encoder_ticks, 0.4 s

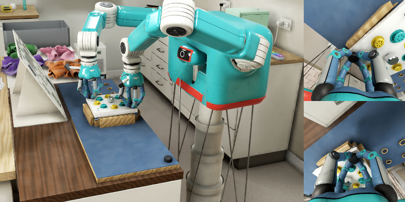R joints 93 35 -84 84 98 -82 -124, 491 -90 82, -2 -1 -100, -99 -17 2, 17, tips 0 -16 122, 15 0 121, 0 15 122, -15 0 121. L joints 115 33 -106 108 -69 57 83, 374 45 83, 0 0 -100, 100 -5 0, 18, tips 0 14 122, 17 0 122, 0 -17 123, -14 0 122. Torso joints 451. Base. Camera 847 1300 656, -37 -84 -39, -92 39 3
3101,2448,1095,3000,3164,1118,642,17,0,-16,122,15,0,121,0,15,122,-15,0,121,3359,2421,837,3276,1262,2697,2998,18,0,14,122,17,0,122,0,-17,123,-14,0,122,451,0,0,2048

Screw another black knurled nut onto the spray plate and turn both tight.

3106,2448,1096,3002,3165,1116,781,2,0,10,104,-20,0,92,0,-22,90,20,0,92,3344,2428,854,3279,1248,2714,2873,3,0,-3,112,-13,-1,102,1,12,103,11,-1,105,451,0,0,2048
